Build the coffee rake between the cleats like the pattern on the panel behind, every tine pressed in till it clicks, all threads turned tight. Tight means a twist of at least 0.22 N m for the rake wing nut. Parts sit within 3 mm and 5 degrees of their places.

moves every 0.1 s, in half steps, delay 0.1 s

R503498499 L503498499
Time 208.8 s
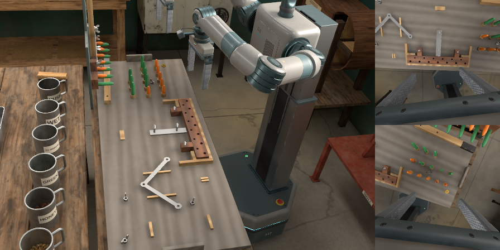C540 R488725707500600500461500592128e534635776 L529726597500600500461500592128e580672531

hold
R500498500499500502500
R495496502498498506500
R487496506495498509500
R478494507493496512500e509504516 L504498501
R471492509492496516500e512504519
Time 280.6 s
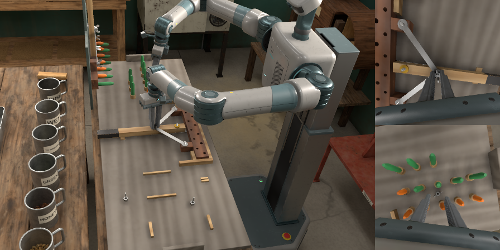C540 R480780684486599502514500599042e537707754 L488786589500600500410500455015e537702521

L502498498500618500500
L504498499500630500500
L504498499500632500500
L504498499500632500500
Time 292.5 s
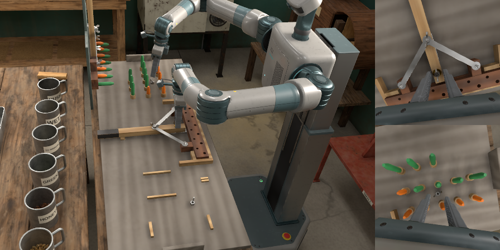C540 R480780684486599502514500599042e537708754 L513784595500600500491500600036e539697516

L473488501500480500500
L456496496500472500500
L454500498500468500500
L460500517500468500500
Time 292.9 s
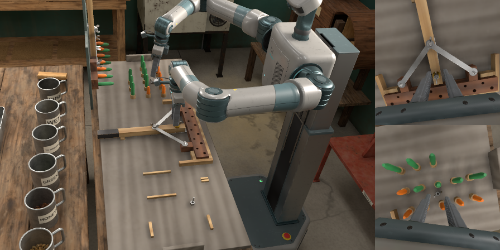C540 R480780684486599502514500599042e537708754 L507782595501600500477500597036e539697518

L470498542502470502500
L487498549502470502500
L505496539502470502500
L527498529500468500500
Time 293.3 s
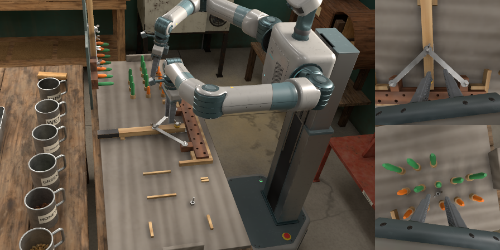C540 R480780684486599502514500599042e537708754 L504783602500600500460500592036e536697524

L545498522500470500500
L549498521500470500500
L546498516500470500500
L542498489500468500500
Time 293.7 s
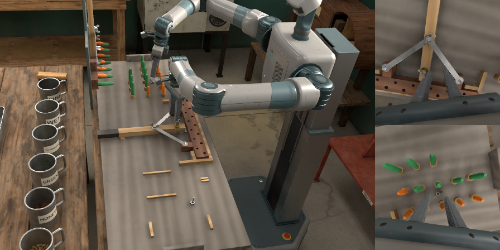C540 R480780684486599502514500599042e537708754 L511782605500600500444500583036e535697526

L539498462500468500500
L525498448502468500500
L507498450500470500500
L482498452500470500500e514496468
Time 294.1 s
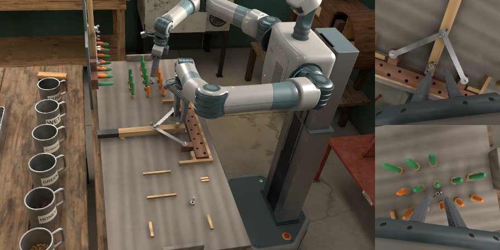C540 R480780684486599502514500599042e536708754 L515782599499600500430499571036e538696519

Re496494497 L464498451500470498500
L458500452500468500500
L459498458500468500500
L454498482500470500500
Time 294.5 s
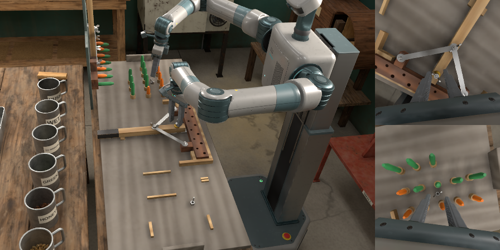C540 R480780684486599502514500599042e536707754 L508783592500600500418500557036e540696514

L450498510500470500500
L459498525500470500500
L476498532500468502500
L501498539500468502500
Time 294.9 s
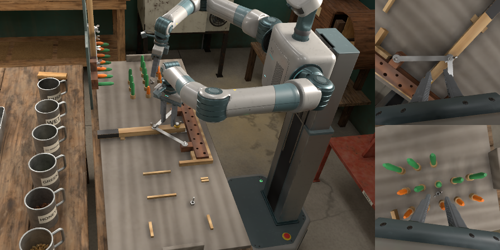C540 R480780684486599502514500599042e537707754 L501783594501600500409500541036e538697519

L518498546500470502500
L522498547500470502500
L525498541500470500500
L540498517500468500500
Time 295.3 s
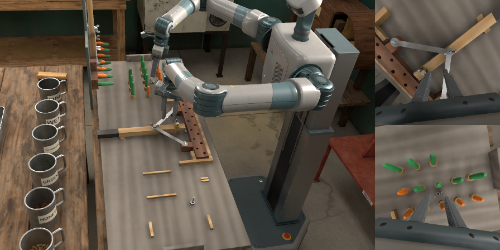C540 R480780684486599502514500599042e536707754 L504782601500600500403500524036e536696525

L556498495502468500500
L551498476502468500500
L536498466502470500500
L517498450500470500500
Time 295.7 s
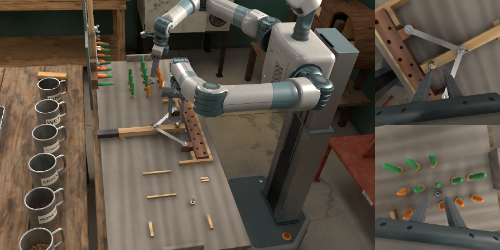C540 R480780684486599502514500599042e536707754 L511782600499600500400499506036e537695521

L505498438500470500500e520494453
L501498433500468498500e523492449
L498498439500470498500
L480498454500470500500
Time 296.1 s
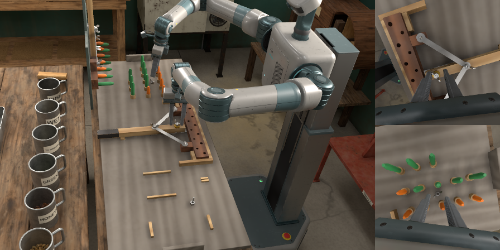C540 R480780684486599502514500599042e536706754 L511782590500600501401500488036e541694512

L456498470498470500500
L451498489498468500500
L461500505498468500500
L475498528500470502500
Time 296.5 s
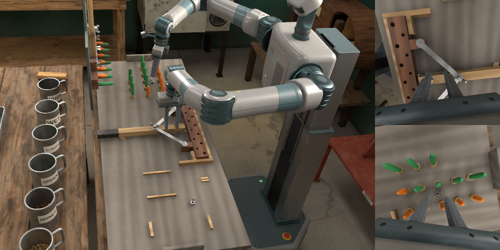C540 R480780684486599502514500599042e537706754 L505783586501600500405501470036e541695513

L485498542500472502500
L490498537502480502500
hold
hold
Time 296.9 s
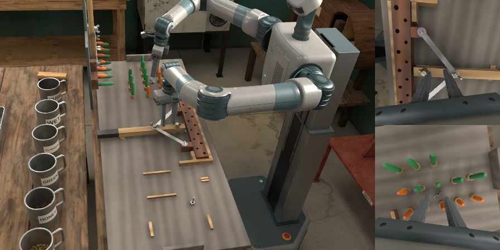C540 R480780684486599502514500599042e536706754 L502783592500600500409500458036e539695518

hold
hold
hold
L498498510500490500500
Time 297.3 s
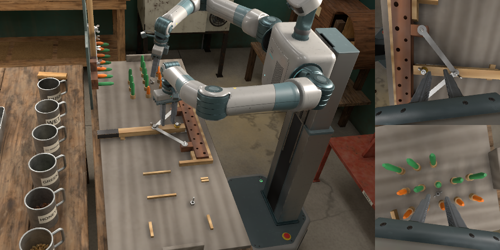C540 R480780684486599502514500599042e536706754 L502783592500600500409500458036e539695518

L498498522500480500500
L519498532500472500500
L543498532500468500500
L554498517500468500500
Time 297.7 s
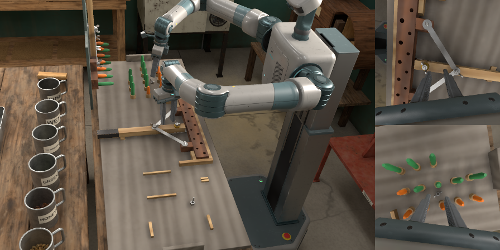C540 R480780684486599502514500599042e536706754 L504783596500600500416500446035e537695521

L549498498500468500500
L546498471500470500500
L547498453500470500500
L545498449500470500500e522490453
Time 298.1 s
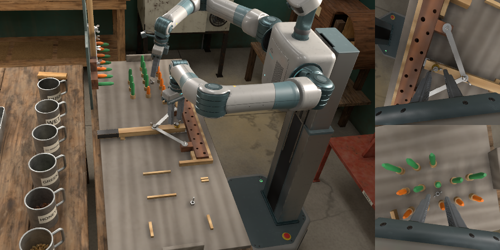C540 R480780684486599502514500599042e537706754 L511783594499600500427499431036e539693517

L539498452500468500500
L513498449500468498500
L487498447500468498500
L471498456500470498500
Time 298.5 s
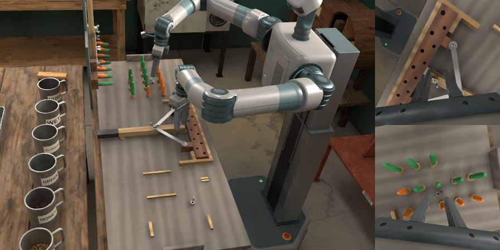C540 R480780684486599502514500599042e536707754 L515782586500600500442500419036e543692509

L468498476500470500500
L464498500500470500500
L458498519500470502500
L455498525498468502500
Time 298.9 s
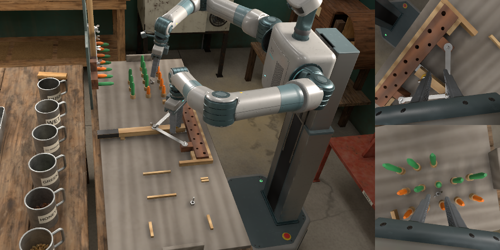C540 R480780684486599502514500599042e536707754 L509782584501600500457500410036e543693509

L461498526500468502500
L486500536500468502500
L512498549500470502500
L531498544500470502500
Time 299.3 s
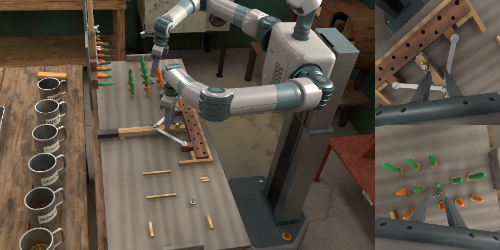C540 R480780684486599502514500599042e536707754 L504783590500600499474500403035e540693516

L539498531500470500500
L551498509502470500500e503492496
L564498495502470500500e509488483
L567498489502470500500
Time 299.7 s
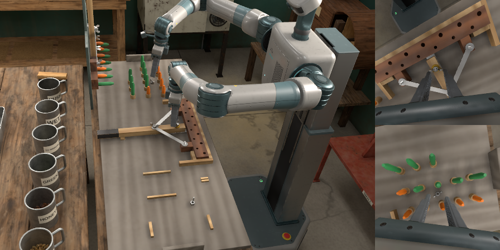C540 R480780684486599502514500599042e536706754 L512782594500600500492499400036e540691517

L561498490500470498500
L539498495500478498500
hold
hold
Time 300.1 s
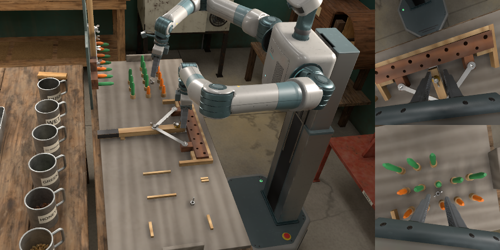C540 R480780684486599502514500599042e536706754 L519782593500600500506500400036e541690514

L502498498500500500500
L502498498
hold
L494500501500492500508
L477502506500478500500
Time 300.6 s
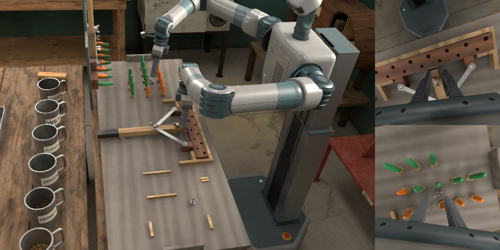C540 R480780684486599502514500599042e536706754 L519782593500600500507500400037e541690514

L464506510500464500500
L464510510500456500500
L475512506500454500500
L487514502500454502500
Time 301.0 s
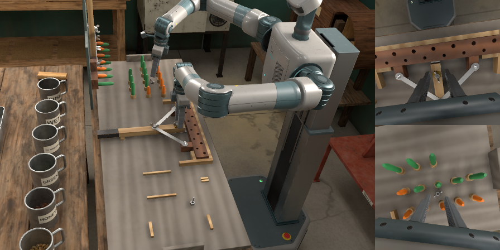C540 R480780684486599502514500599042e536706754 L513784594501600500529499404044e539692517

L496510499500462502500
L502506498
L502502498500490500500
hold
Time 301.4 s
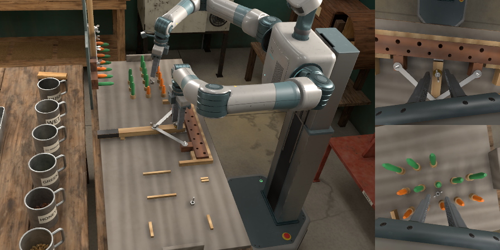C540 R480780684486599502514500599042e536706754 L513786594500600499545499411044e539693518

L502500498500500500460
L502498498500500500460
L502498498500500500476
hold
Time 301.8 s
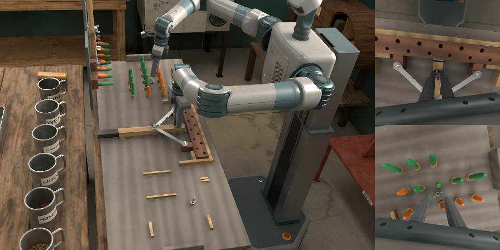C540 R480780684486599502514500599042e536706754 L512786594501600499545499411015e539693518

L502498500502524500500
L502498500502566500500e500500500
L502498500500606500500
L502498500500626500500
L502498500502632500500
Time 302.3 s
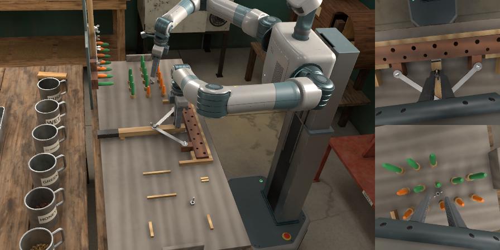C540 R480780684486599502514500599042e536706754 L512786594500600499508499400015e539693518

L502498500502634500500
L502498500502636500500e500506498
L502498500502636500500
L502498500502636500500
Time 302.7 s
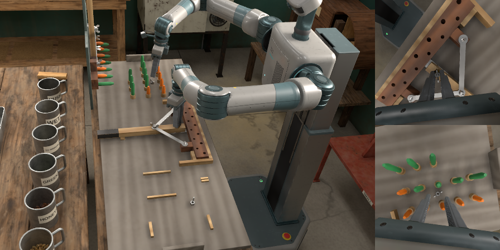C540 R480780684486599502514500599042e536706754 L512786594500600499435500424015e539694518

L502498500502634500500
L502498500502634500500
L502498500502634500500e500506498
L502498500500636500500
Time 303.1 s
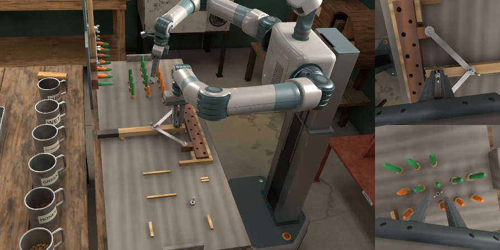C540 R480780684486599502514500599042e536706754 L512786594500600500400500492015e539696517

L502498498500636500500
L503498496500612500500
L502498498500570500500
hold
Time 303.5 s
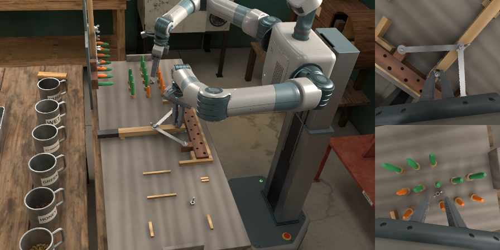C540 R480780684486599502514500599042e536706754 L513786595501600500420500560014e539696517

hold
hold
hold
R496498501498500486500 L500498498502504502520
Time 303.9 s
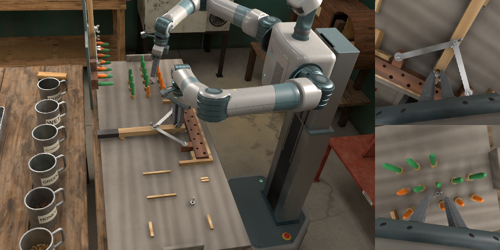C540 R480780684486599502514500599042e536706754 L513786595501600500424501565014e539696517

R489498502497498469500
R483498503495498457500 L502498498
R483498503493498456500
R489496502495498469500 L502498498
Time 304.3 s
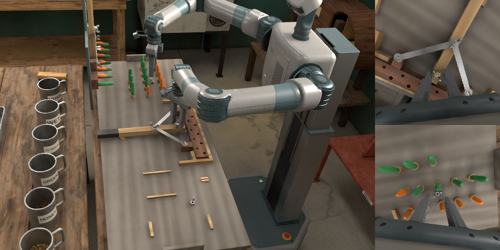C540 R478780685507600499513500599042e531707748 L512786595500600500425500566034e539696516

L502490498
R502496498 L505454497
L506418489
L510412463500496500500e524442466
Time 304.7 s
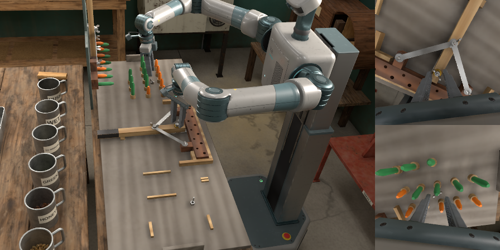C540 R477780685514599498512500599042e529707745 L513780594500600501425499566034e540693515

L514434431500492500500
R502498498 L520470398500486500500
L524492376500484500496
L526506364498482500500
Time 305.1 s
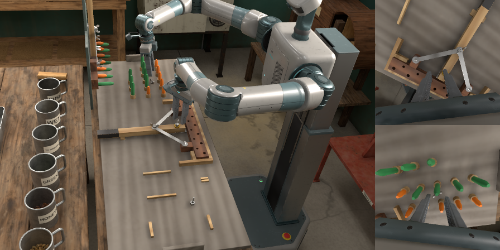C540 R477780685514599498512500599042e529707745 L515772580499600501421499561033e548687503

L526510362498482498500
L526512362498482498500e580510400
L526512362500482500500e585508407
L526510362500482500500
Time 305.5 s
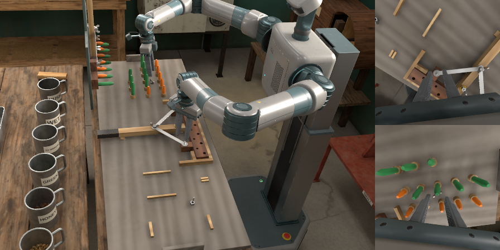C540 R477780685514599498512500599042e529707746 L519774557500600500415500553030e562689485

L526510362500482500500
L526510362498482500500
L526512362498482500500
L526512362498482500500e596514436
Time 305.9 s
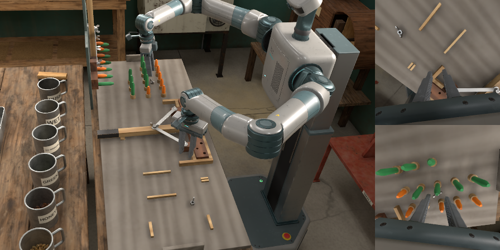C540 R477780685514599498512500599042e529707746 L523776534500600500410500543030e578692471

L526510364500482500500e593516445
L524510364500482500500e592512451
L526510364500484500500
L524510362498482500500
